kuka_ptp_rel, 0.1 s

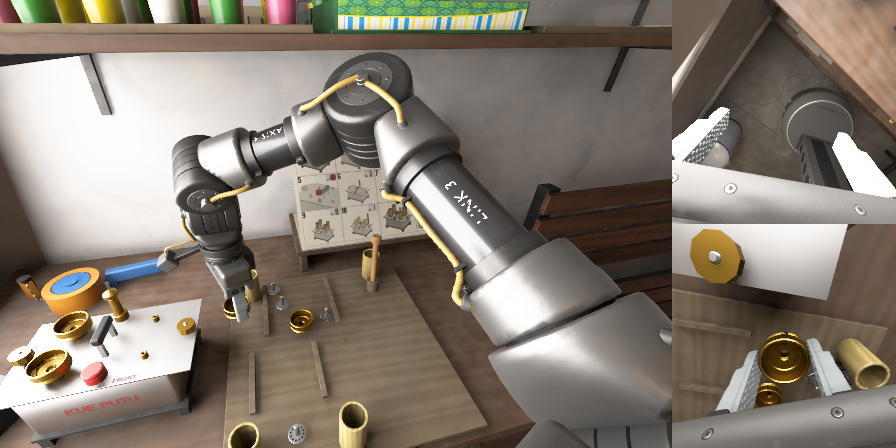R joints 116 10 -124 87 -62 27 -107, 578 -132 102, 0 0 -100, 100 4 0, 48. L joints -9 135 30 126 -72 44 155, 361 395 281, 0 0 -100, 10 -99 0, 110. Torso joints 604. Base. Head -34 32. Camera 124 -51 542, 70 -48 -53, -56 -83 0

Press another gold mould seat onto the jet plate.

R: PTP_REL {A1 1.17, A2 -2.39, A3 0.33, A4 -2.94, A5 -0.94, A6 2.58, A7 -0.96}
R: GRIP(38.3)
